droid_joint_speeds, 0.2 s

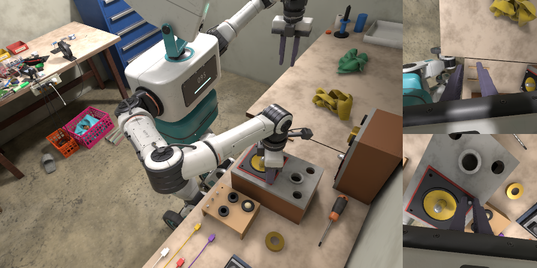R joints 104 30 -100 98 -78 85 -138, 458 -113 140, 0 0 -100, 42 -91 0, 15. L joints 138 67 -105 116 -60 108 -32, 335 310 296, 0 0 -100, 99 12 0, 31. Torso joints 268. Base. Camera 607 -576 853, -46 52 -72, 82 55 -12

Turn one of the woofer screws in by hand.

[-0.11, 0.02, 0.14, -0.01, -0.07, 0.09, -1.59, 1.00, 0.00, 0.00, 0.00, 0.00, 0.00, 0.00, 0.00, 0.76, 0.001, 0.000, 0.000, 0.00]
